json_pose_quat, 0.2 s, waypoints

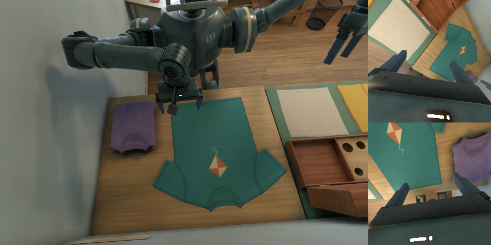R 407 -87 1053, 0 0 -100, 0 -100 0, 110. L 330 431 1131, 36 -13 -92, 40 -87 28, 110. Base. Camera 711 -88 1566, -43 1 -90, 11 99 -4
{"right": {"position": [0.407, -0.087, 1.053], "rotation": [0.000, -1.000, 0.000, 0.000], "gripper": 0.110}, "left": {"position": [0.330, 0.431, 1.131], "rotation": [0.107, 0.953, 0.231, 0.162], "gripper": 0.110}, "base": [0.000, 0.000, 0.000]}

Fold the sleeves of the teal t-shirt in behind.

{"right": {"position": [0.407, -0.087, 1.054]}, "left": {"position": [0.330, 0.453, 1.122], "rotation": [0.138, 0.937, 0.261, 0.187]}}
